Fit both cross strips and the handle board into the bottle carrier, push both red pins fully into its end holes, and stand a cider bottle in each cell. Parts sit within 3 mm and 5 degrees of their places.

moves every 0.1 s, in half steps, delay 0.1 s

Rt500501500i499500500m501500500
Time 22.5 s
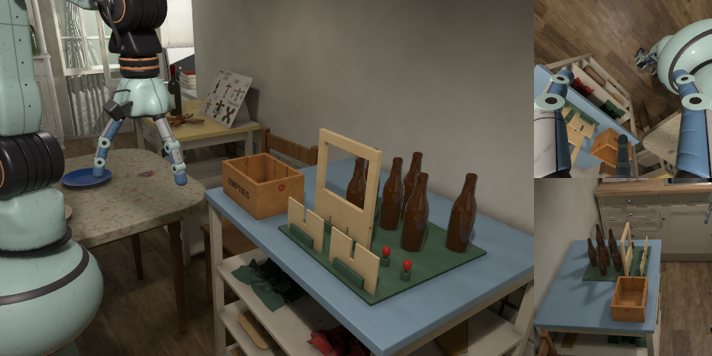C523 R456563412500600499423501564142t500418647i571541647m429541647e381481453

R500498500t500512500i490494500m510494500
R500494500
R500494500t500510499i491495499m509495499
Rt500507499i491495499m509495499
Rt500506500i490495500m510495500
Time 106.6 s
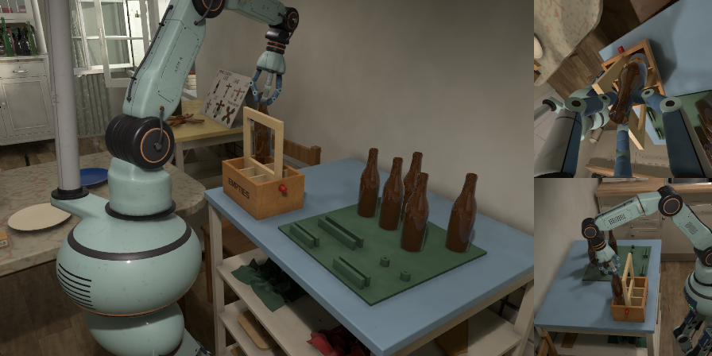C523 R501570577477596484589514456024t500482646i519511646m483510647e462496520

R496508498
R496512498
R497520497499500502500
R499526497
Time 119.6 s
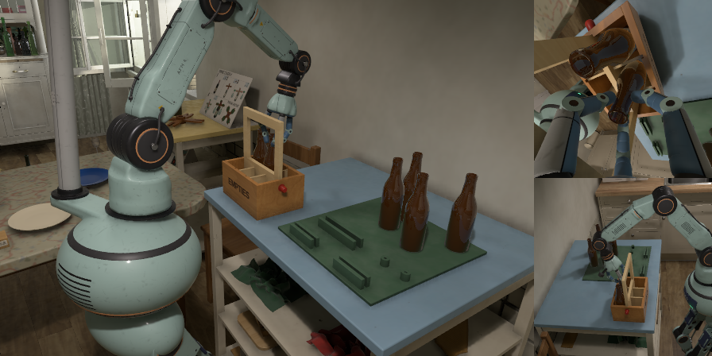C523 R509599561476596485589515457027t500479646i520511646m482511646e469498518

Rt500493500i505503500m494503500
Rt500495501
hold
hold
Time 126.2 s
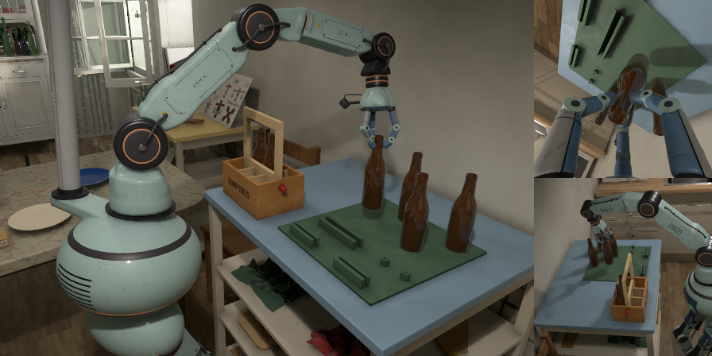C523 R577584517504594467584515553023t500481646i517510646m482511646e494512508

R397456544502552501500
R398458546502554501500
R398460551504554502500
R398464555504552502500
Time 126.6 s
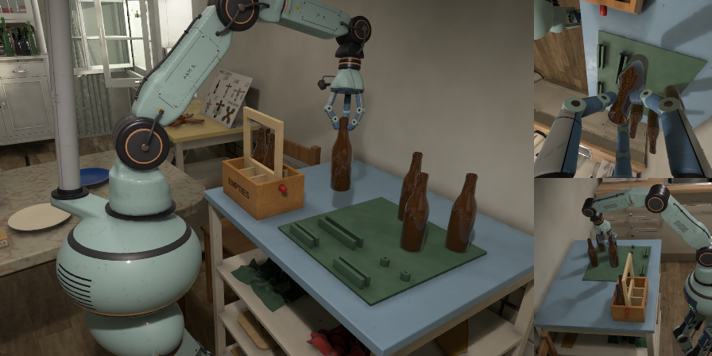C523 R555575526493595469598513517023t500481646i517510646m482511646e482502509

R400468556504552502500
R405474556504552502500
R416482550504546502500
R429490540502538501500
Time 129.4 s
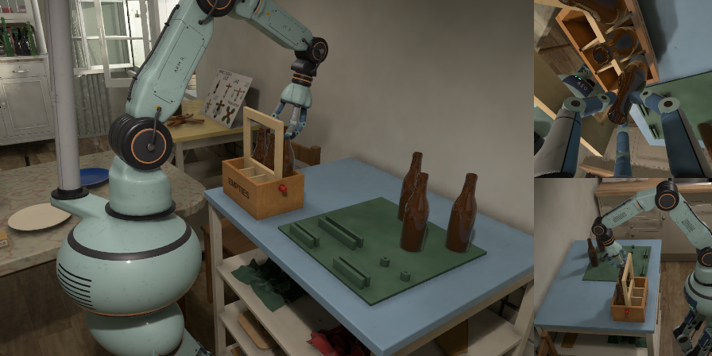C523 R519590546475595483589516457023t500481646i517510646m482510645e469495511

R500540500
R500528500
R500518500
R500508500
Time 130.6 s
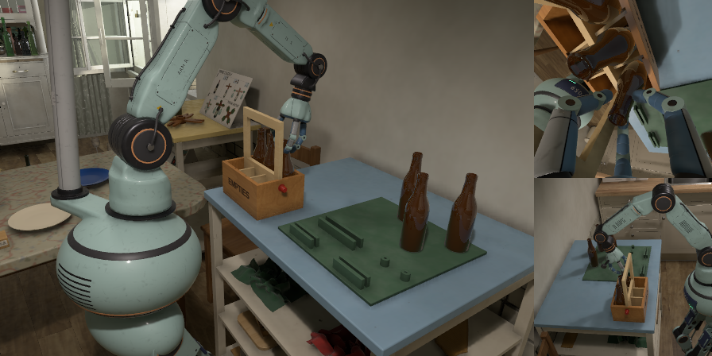C523 R519600546475595483589516457037t500473646i522513646m476514646e473498514

Rm500500501
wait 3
R499498497t500505500i495497500m505497500
R500498496t500511500i490494500m511494500
Rt500511500i490494500m511493499
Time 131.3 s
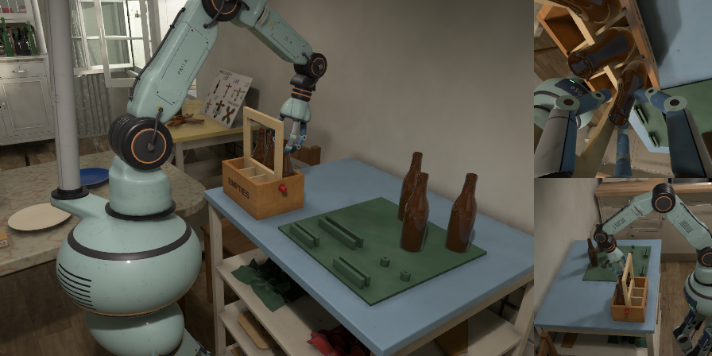C523 R519599546475595483589516457035t500474646i522513646m477513647e472498513

R501502498t500502500i498499500m503498499
R500504500t500502498i495498497m505497496
R500506500t500505496i491495494m510495494
R504506502499500502500t500507497i490495495m511494495
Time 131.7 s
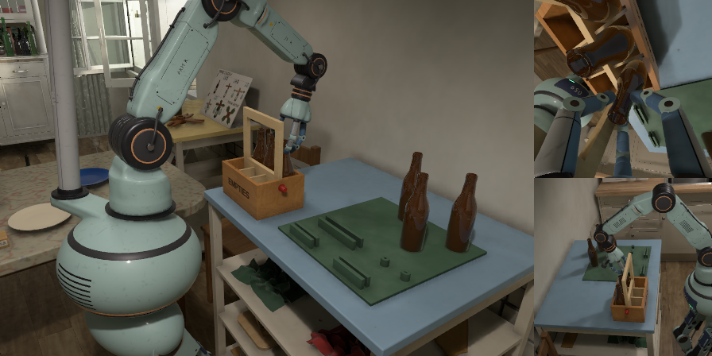C523 R519600545475595483589516457025t500479646i518510646m481510646e472498513

R505504502498502504500
R505504502498504504500i492496497
R503504499499508502500
R501504498500514500500t500507497m510496496
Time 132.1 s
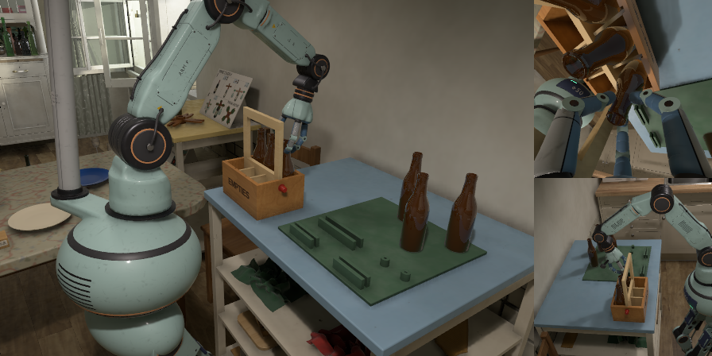C523 R520600546473595483587517455024t500479646i517509645m482510646e474499514

R501504498502516501500
R501504498502514501500
R500504500500510500500t500505498i494498498m507496497
R497504501499506497500t500502499i498499499m503499499
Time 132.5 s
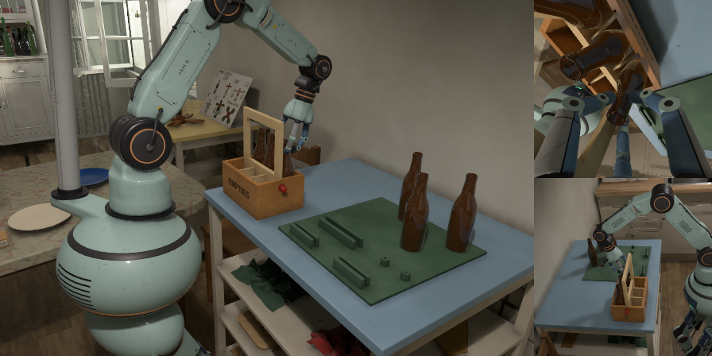C523 R520600545471595487582518446024t500480646i517509645m482510646e474499513

R494504504497502497500t500499500i501501500m499500500
R495500502499500497500t500497500i503502500m497502500
R497498501t500495500i504503500m496502500
Rt500494500i506504501m495503500
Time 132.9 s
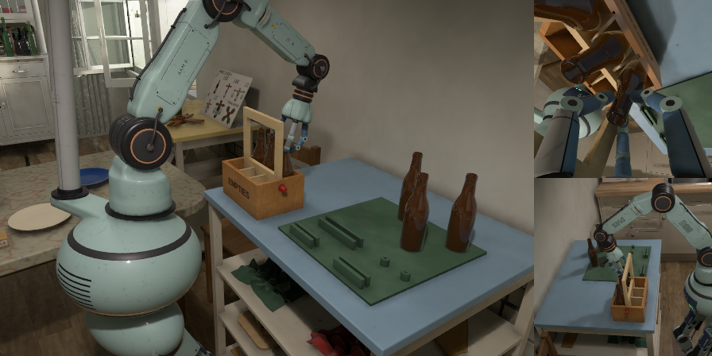C523 R519600546473595486582516444029t500477646i519510645m480511646e473498513

R500498500
Rt500498501
hold
R500498500i500501500
R502490501500492500500
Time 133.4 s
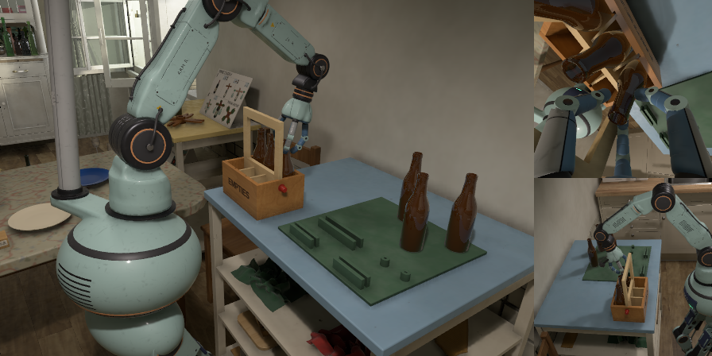C523 R519600546473595486582516445040t500472647i524513646m476514646e473498513

R503480503500484500500
R505464504500482500500
R510452502498482499500t500496499i504502500m496502500
R527454493500484496500
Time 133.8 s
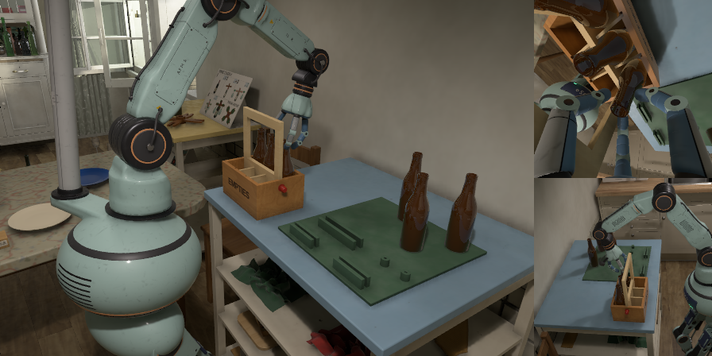C523 R520595546474595484587516452040t500472647i524514646m475514646e472497512

R551464484501488492500t500497500m497502500
R580478473503484488500
R603490465505480485500
R616496462505480480500
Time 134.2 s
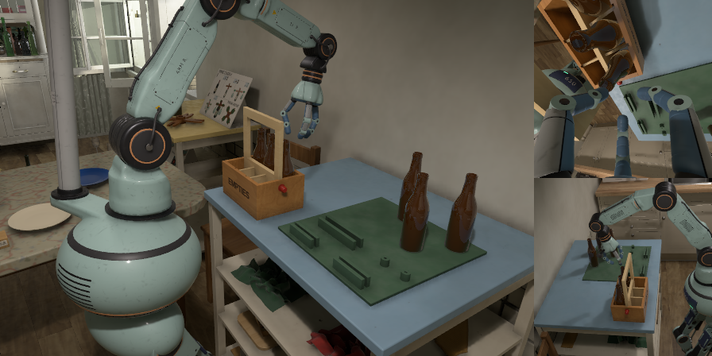C523 R531587543482597482592511463048t500468646i528516646m472516646e473497511

R619498464505480478500
R617500465505482478500
R619502464505486478500
R619504464506488476500
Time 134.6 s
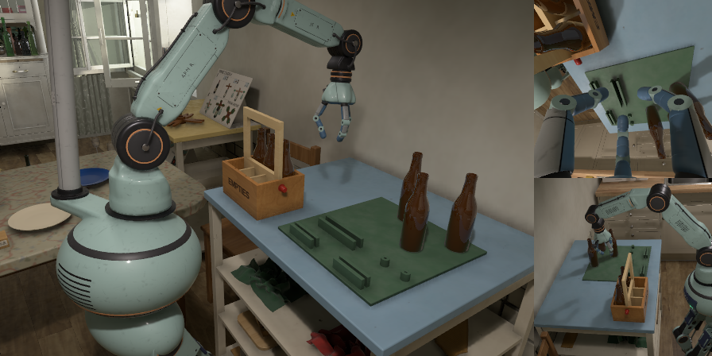C523 R557586535498599485597498477048t500468647i528516646m472516646e482502509

R619502466506490476500
R622498467507494475500
R619496470505496474500
R615496473505498474500
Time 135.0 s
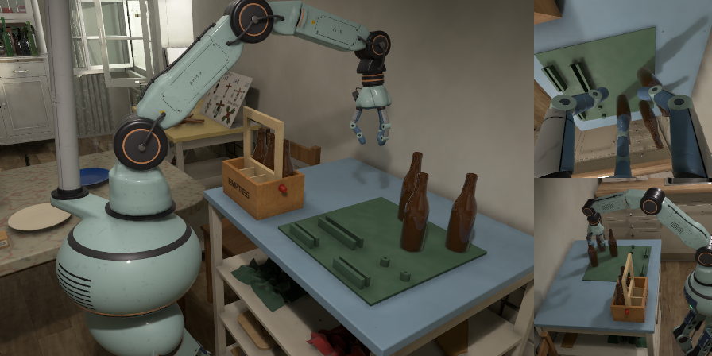C523 R584586528515598490597483484048t500468647i528516646m472516646e494510506

R609496477504500476500
R583502482505500480500
R552510491504500486500
R526510496501500492500
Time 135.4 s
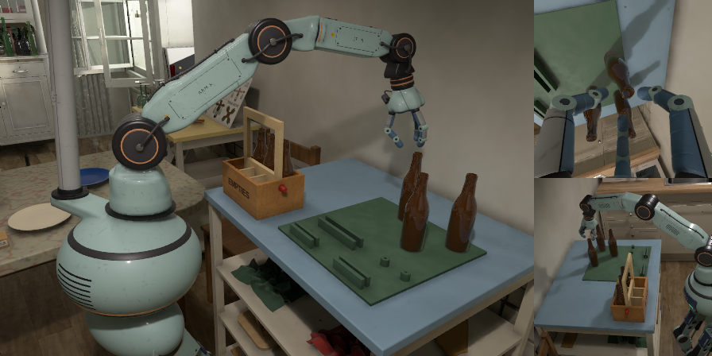C523 R607585522530595493594469484048t500468647i528516646m472516646e504521504

R507508499
hold
hold
R500508500
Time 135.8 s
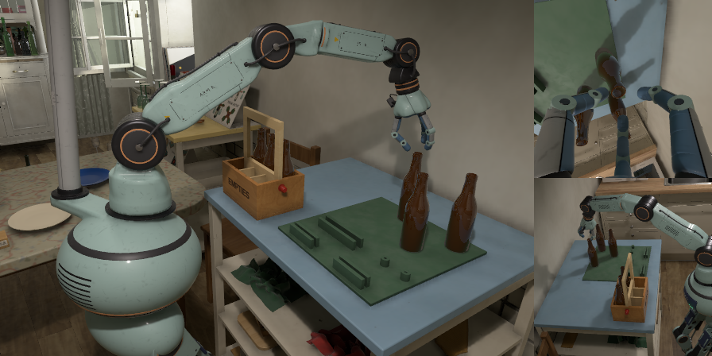C523 R610586522534594494593466484048t500468647i528516646m472516646e505523503

R500516500
R500528500
R500538500
R500542500
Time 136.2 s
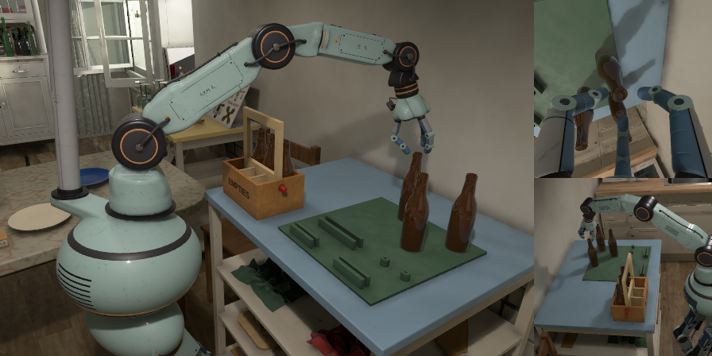C523 R610590522534594494593466484048t500468647i528516646m472516646e506523503

R500538500
R500530500
R500520500
R500510500
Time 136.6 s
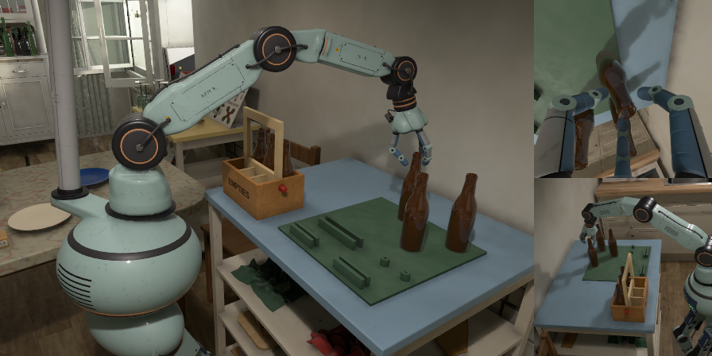C523 R610598522534594494593466484048t500468647i528516646m472516646e506525504

hold
hold
Rt500506500i495498500m505497500
Rt500512500i490495500m510494500
Rt500512500i490495500m510494500
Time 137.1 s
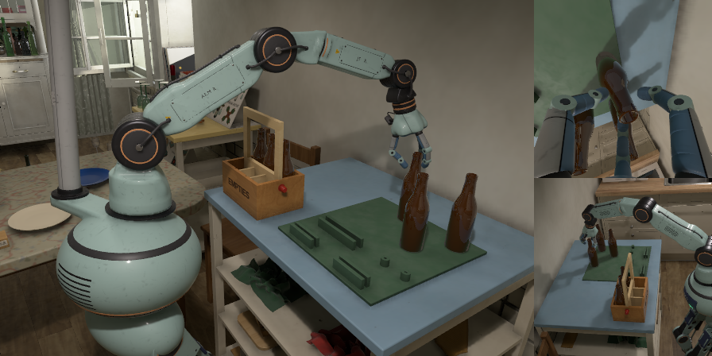C523 R610599522534594494593466484046t500469647i527515646m473516646e507525504

Rt500512500i490494500m510494500
Rt500501499i499499499m501500499
Rt500504497i495496496m504498497
Rt500507496i490493494m509495495
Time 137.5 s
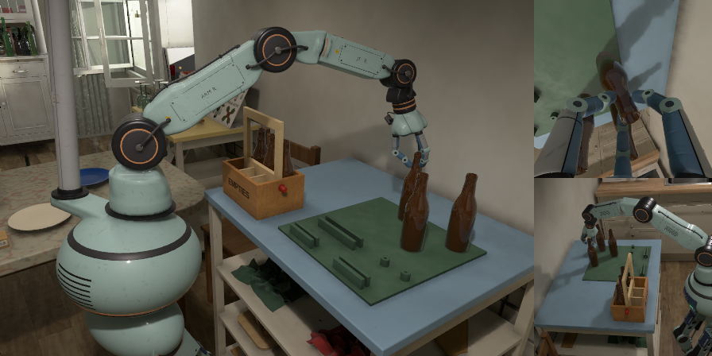C523 R610599522534594494593466484027t500480648i519512647m482510647e507525504

Rt500508496
hold
hold
R500494500
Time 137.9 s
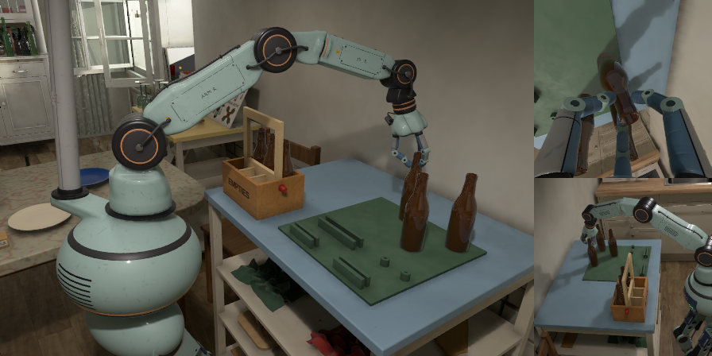C523 R610599522534594494593466484025t500480646i519511646m482509645e507525504

R498488499
R490478498500502500500
R478470495500504500500
R458460490500508500500t500509496i489493495m510496495
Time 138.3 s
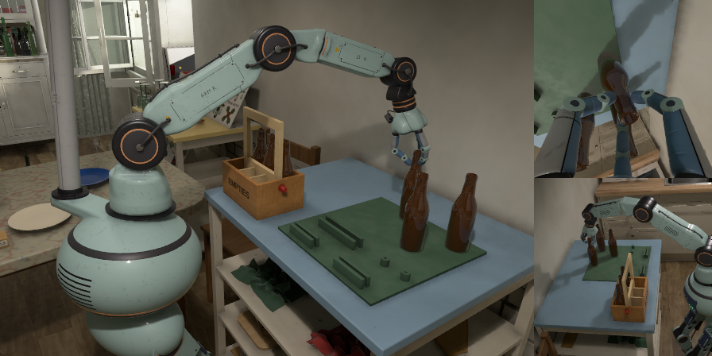C523 R609597521533594494592466483025t500480646i518511646m482509645e506524504

R438458483500510500500t500510496i488492494m511495495
R415460479500512500500t500511495i486491493m513494494
R397464476499516502500
R384466474499516502500i486492493
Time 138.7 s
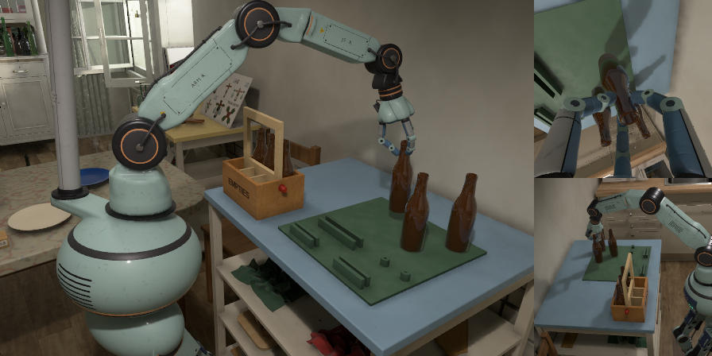C523 R596589518534594492591465476024t500481646i518510645m483509645e494509502

R379470476499514502500
R377470480498512504500
R378470483500510504500
R379470487
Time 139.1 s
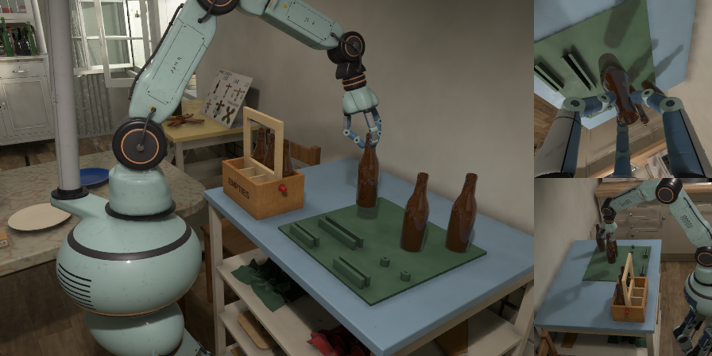C523 R570582513532594488588465467024t500481646i518510645m483509645e472493498

R377468491498500504500
R378466498498496504500
R378464504500492504500
R379464511500486504500
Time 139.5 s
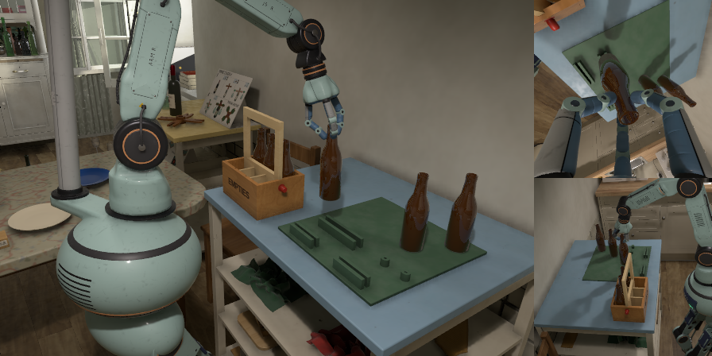C523 R544576511532594488588466467024t500481646i518510645m483509645e448483492

R381464521500480504500
R386466534500476504500
R389468547500470504500
R399474560500466504500
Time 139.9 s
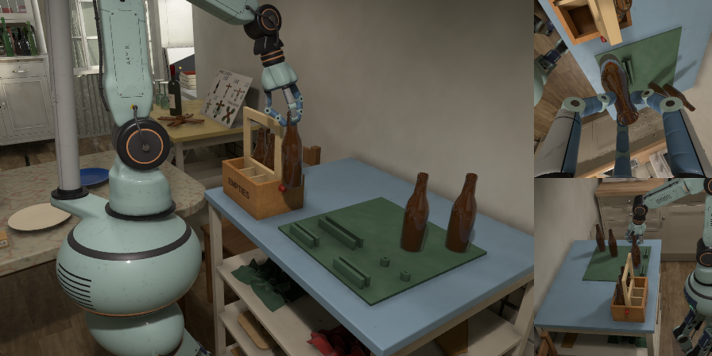C523 R517569515532594493592467479024t500481646i518510645m483509645e425481482

R404478571500462504500
R414482584499458506500
R423486597499454506500
R439494606502452505500
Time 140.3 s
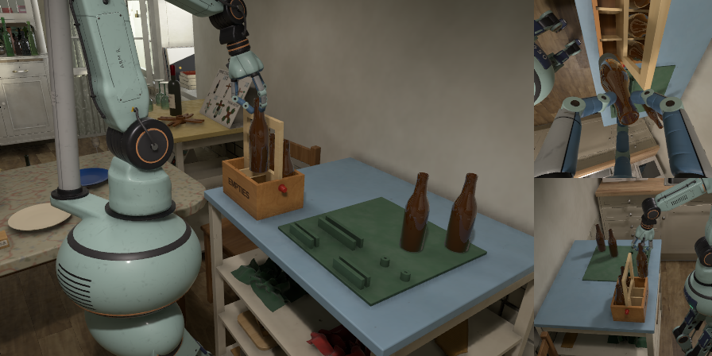C523 R496564530531595501595469506024t500481646i518510645m483509645e419482469

R448500610502450505500
R461506601500452504500
R471512590500458504500
R481516571503468503500
